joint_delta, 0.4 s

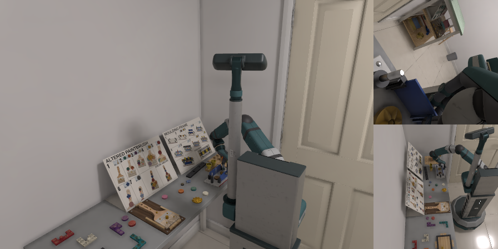R joints -61 53 73 100 145, 277 403 52, -42 -4 -91, -3 -100 5, 5, tips 15 36 125, 24 56 126, 6 57 126. Torso joints 614. Base. Camera -976 -302 870, 74 59 -33, 62 -79 -3

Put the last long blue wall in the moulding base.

R500500500499500516t501491499i500510499m500509499 B500500500
